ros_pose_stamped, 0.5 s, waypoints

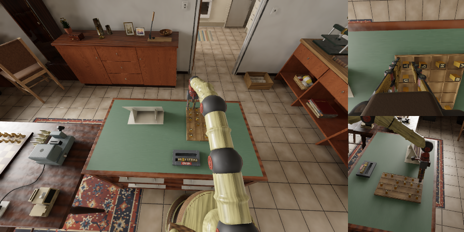R 820 241 47, 0 0 -100, 21 -98 0, 32. Base. Camera 54 212 938, 58 14 -81, 23 -97 0
pose: {position: {x: 0.8204, y: 0.2412, z: 0.0471}, orientation: {x: 0.994, y: 0.108, z: -0.001, w: 0.001}}
gripper: {position: 0.0316}
base: {forward: 0.0000, left: 0.0000, turn_left: 0.000}

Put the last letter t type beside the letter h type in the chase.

pose: {position: {x: 0.8195, y: 0.2416, z: 0.0441}, orientation: {x: 0.994, y: 0.108, z: -0.002, w: 0.001}}
gripper: {position: 0.0146}
base: {forward: 0.0001, left: 0.0000, turn_left: 0.000}
